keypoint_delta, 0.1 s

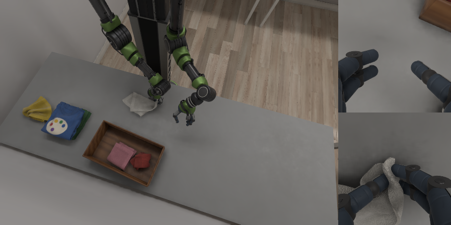R -77 1030 457, 10 99 -3, 94 -11 -31, 1, tips 0 -13 143, 12 4 146, -12 7 144. L 84 868 257, -12 91 -40, -99 -8 13, 42, tips 0 30 146, 12 -29 146, -12 -29 147. Base. Camera 1835, 1 94 34, 100 -1 0

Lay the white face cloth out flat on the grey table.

R504500499490500504508498498t500491502i500516501m500514502 L500500500496500500504501499t500500500i500500501m500499500 B500500500
